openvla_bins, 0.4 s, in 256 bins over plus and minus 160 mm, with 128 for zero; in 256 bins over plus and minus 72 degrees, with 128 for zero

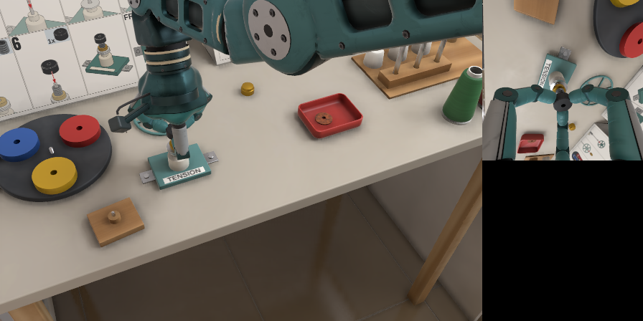R -104 -42 803, -7 49 87, -25 -85 46, 22, tips 0 -20 135, 17 10 135, -17 10 135. Camera 648, 1 -67 -74

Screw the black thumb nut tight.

130 128 128 127 189 195 13 128 128 128 128 128 128 128 128 128
